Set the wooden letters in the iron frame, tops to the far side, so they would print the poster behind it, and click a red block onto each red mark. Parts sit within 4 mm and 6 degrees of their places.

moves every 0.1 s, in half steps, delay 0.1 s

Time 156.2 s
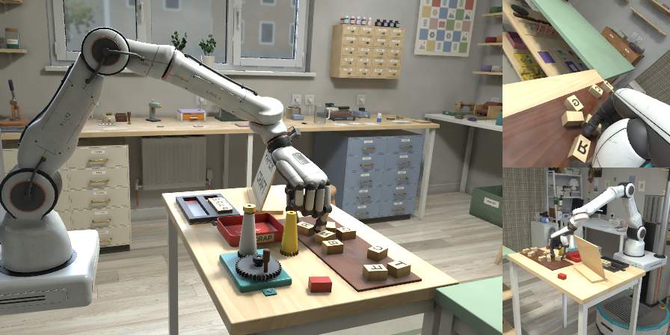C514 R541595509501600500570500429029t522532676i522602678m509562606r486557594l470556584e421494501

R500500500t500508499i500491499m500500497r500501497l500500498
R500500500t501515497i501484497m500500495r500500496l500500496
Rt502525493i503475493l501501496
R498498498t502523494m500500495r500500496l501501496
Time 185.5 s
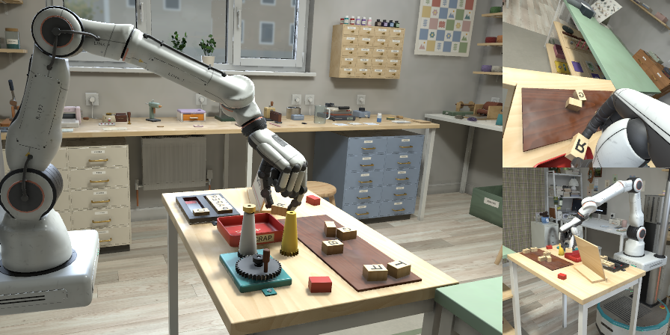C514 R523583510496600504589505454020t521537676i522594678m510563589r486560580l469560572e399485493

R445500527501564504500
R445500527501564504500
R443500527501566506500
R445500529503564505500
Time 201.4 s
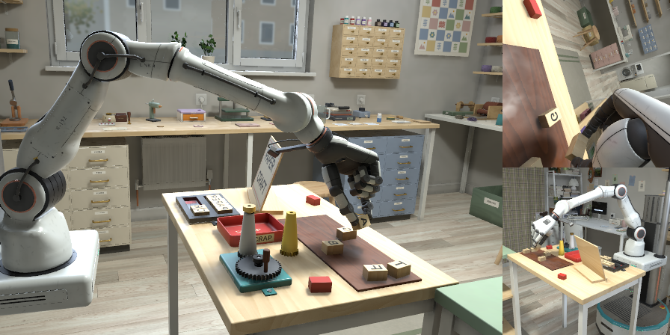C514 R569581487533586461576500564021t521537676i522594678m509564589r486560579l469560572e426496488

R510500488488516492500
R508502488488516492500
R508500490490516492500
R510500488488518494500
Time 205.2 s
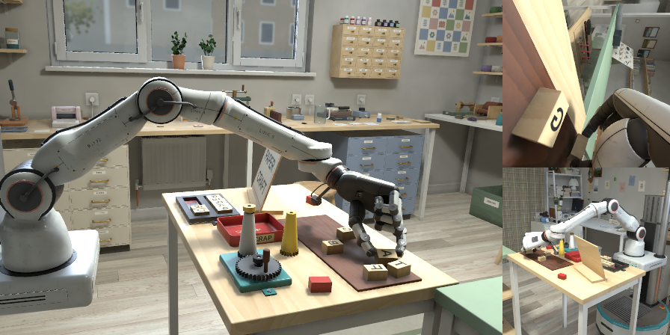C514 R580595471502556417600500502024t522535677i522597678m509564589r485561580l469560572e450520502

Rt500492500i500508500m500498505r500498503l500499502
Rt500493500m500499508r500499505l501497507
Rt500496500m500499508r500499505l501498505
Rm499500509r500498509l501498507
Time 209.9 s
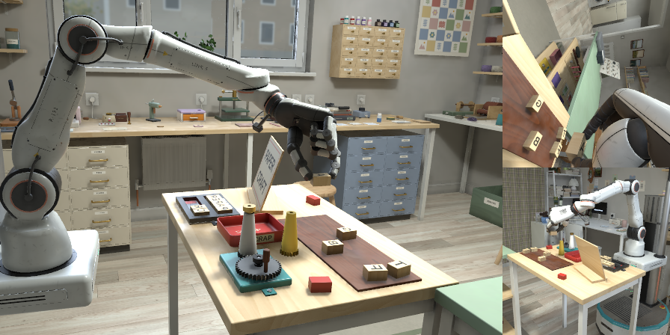C514 R542558496513570430599493512020t521537676i522594678m509563590r485560580l469560572e406488498

R398502564500494500500
R396500564502494500500
R394500567502492500500
R396500564502494500500
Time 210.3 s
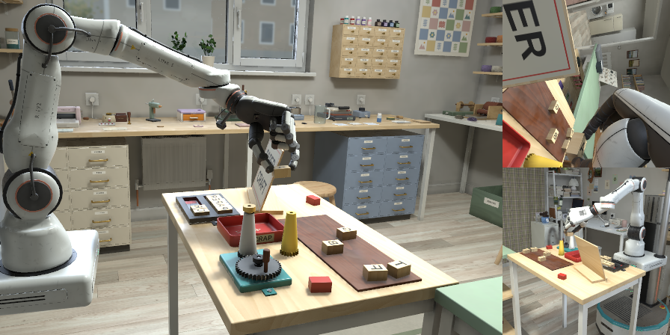C514 R520558510519570431598491518020t521537676i522594678m509563590r485560580l469560572e390484494

R396502564502494500500
R394504567502494500500
R398510564500494500500
R398520564500494502500
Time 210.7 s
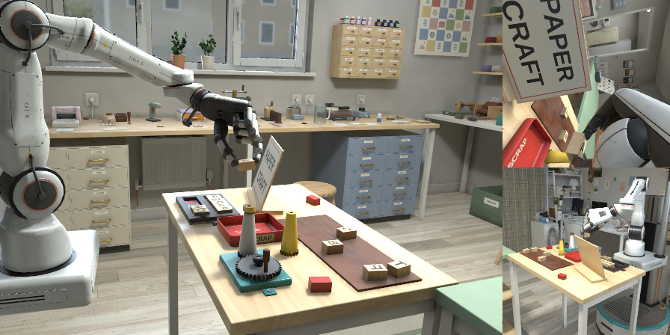C514 R498558525526570433596488524020t521537676i522594678m509563590r485560580l469560572e379483488

R399530564502494502500
R405546560502494500500
R416566554502494500500
R430584544500496502500
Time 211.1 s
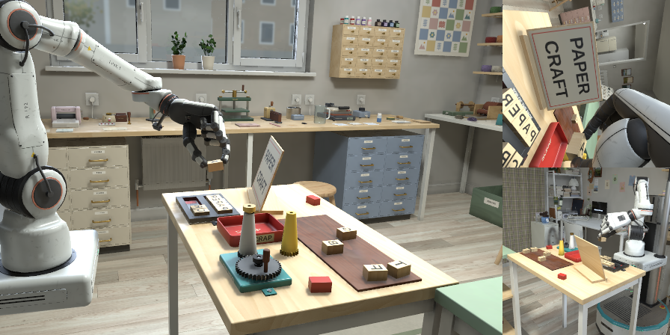C514 R477564539532570436594485530020t521537676i522594678m509563590r485560580l469560572e377483485

R451594529500498502500
R471590517
R487568507
R496542501
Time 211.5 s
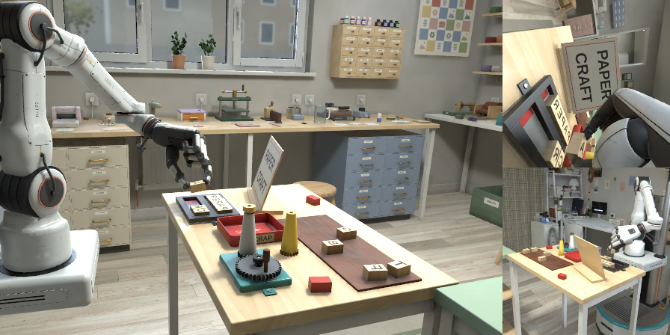C514 R466583546534569436593485532020t521537676i522594678m509563590r485560580l469560572e381483493

R500520498
hold
hold
hold
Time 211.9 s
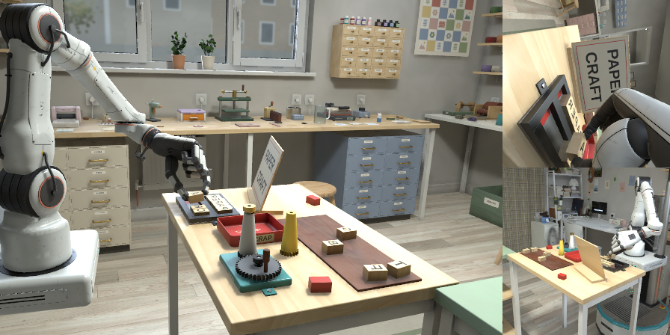C514 R465589547533570436594485532020t521537676i522594678m509563590r485560580l469560572e383483497

R500498498500498500500
hold
R502502500
R502506502502500498500
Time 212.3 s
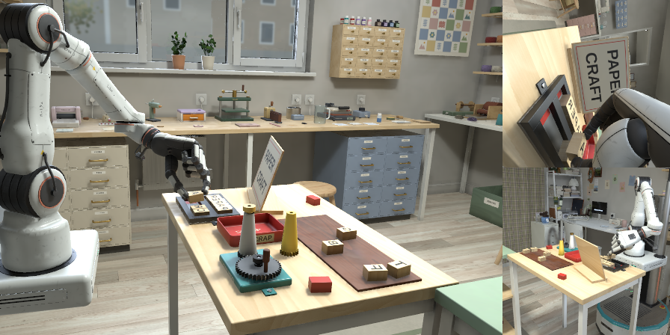C514 R465588547533570437593485533020t521537676i522594678m509563590r485560580l469560572e382483496

R502508500
R500506498
R500506498
R500508500
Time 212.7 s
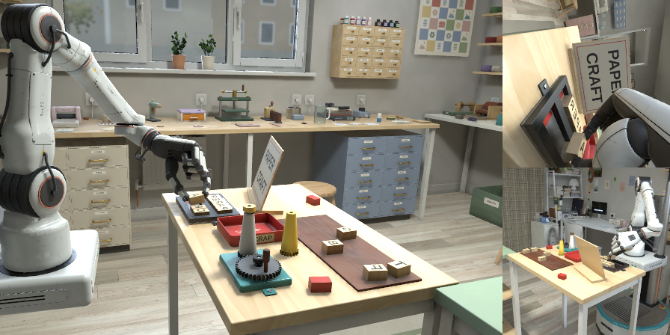C514 R466590547534570437593484533020t521537676i522594678m509563590r485560580l469560572e383483498

R500510500
R500510498
R499508496
R497504497
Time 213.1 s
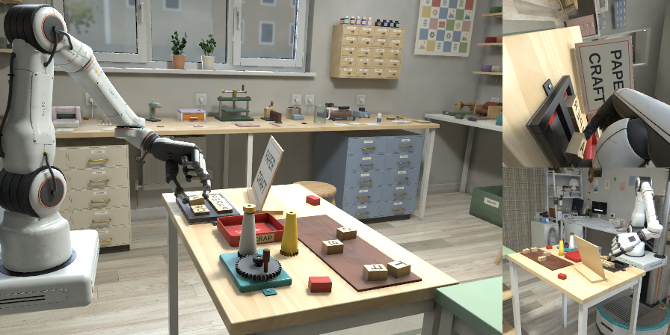C514 R466592547534570437593484533020t521537676i522594678m509563590r485560580l469560572e383484499

R495502497498500502500
R500502498496500509500
R506504499495500513500
R507506496496500517500
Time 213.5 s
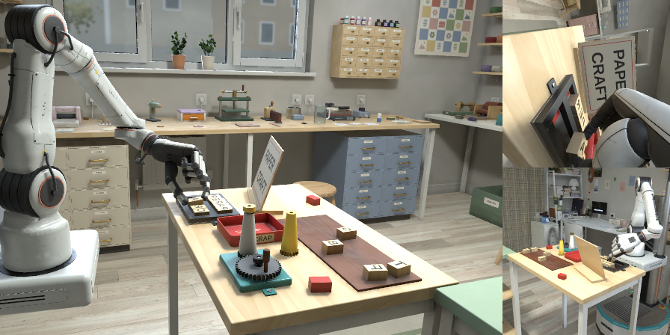C514 R465593547532570436593487533020t521538676i522594678m509563590r485560580l469560572e384484500

R507506496495500515500
R507504494498500509500
R505502495
hold
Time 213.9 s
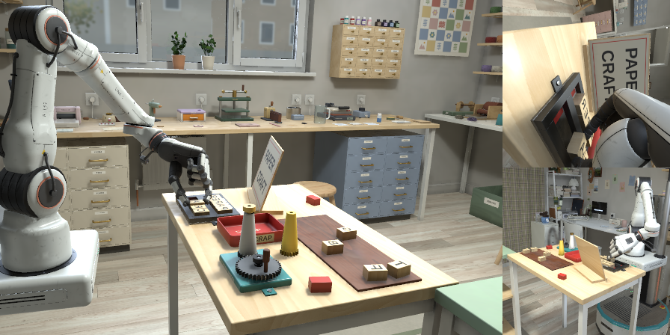C514 R467595547525570433594498533020t521538676i522594678m509563590r485560580l469560572e385484501

hold
hold
hold
R502500498
R501500496
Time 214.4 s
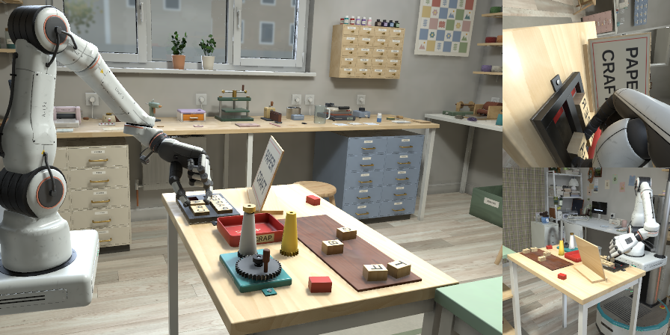C514 R467595546525571434594498533020t521538676i522594678m509563590r485560580l469560572e385484501

hold
R502498498
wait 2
R502500498t501518496i502482495
R500502498t500504499i500496499
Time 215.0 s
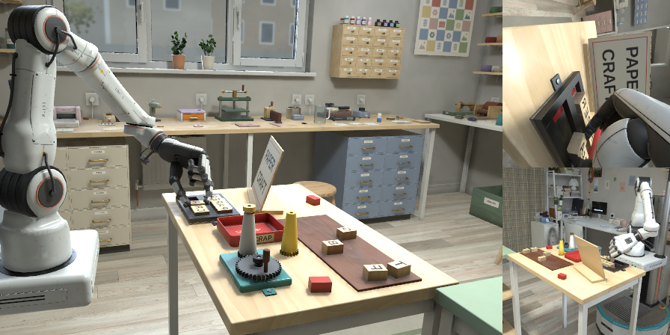C514 R467595546525571434594498533020t521537676i522594678m509563590r485560580l469560572e385484500

Rt500499500i500501500
Rt500499500i500501500
R500498498t500499500i500502500
R500496498t500498500i500502500
